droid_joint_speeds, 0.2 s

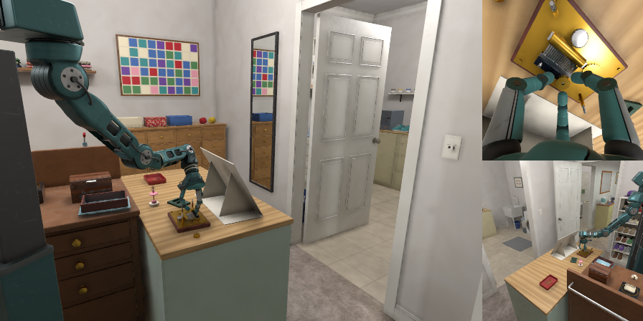R joints 4 37 53 -37 -106 -70, 539 -92 61, 0 1 -100, 48 88 0, 34, tips 0 -25 153, 21 12 153, -22 13 153. Torso joints 806. Base. Camera -422 -773 545, 88 41 -23, 43 -90 1

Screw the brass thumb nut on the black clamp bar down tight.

[-0.06, -0.47, 0.85, -0.18, 0.77, -1.52, 0.77, 0.000, 0.000, 0.000, 0.000, 0.000, 0.000, 0.000, 0.000, 0.000, 0.000, 0.000, 0.000, 0.00]
